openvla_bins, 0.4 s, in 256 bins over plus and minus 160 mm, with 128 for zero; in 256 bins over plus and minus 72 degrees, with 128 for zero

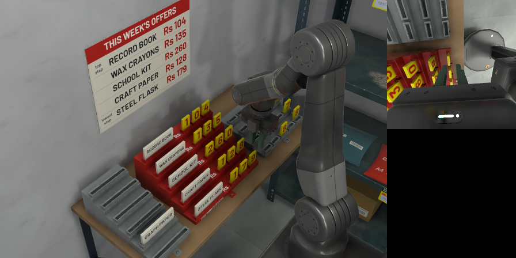R 204 40 1455, 0 74 67, 76 43 -48, 22. Base. Camera 1129, 0 -75 -67

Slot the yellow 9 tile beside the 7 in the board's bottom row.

159 119 84 128 128 128 51 128 128 128
